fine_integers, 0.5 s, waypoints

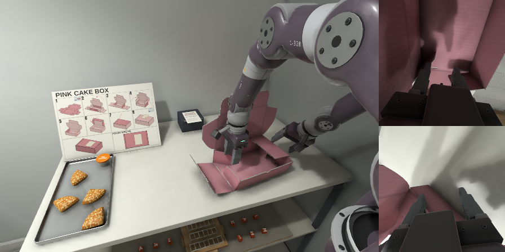R 537 -116 933, 54 8 -84, -52 -75 -41, 74. L 521 127 939, 2 1 -100, -100 -5 -2, 47. Base. Camera 33 425 1418, 82 -22 -53, -26 -96 -1
53680,-11556,93334,-26122,9385,-7225,7368,52081,12738,93865,-22681,21476,-175,4671,0,0,0

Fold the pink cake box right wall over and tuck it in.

53540,-11310,92534,-26588,8917,-7127,6370,51865,12685,93307,-22684,21603,-169,4612,-8,47,5
